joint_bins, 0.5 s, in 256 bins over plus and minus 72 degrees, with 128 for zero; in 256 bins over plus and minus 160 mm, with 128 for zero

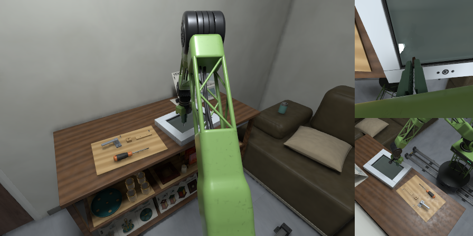R joints 19 42 99 0 38 -40, 837 -268 81, 0 0 -100, 37 -93 0, 6. Torso joints 598. Camera 21 157 738, 75 -35 -56, -42 -91 0

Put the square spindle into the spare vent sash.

128 128 128 128 128 128 0 128
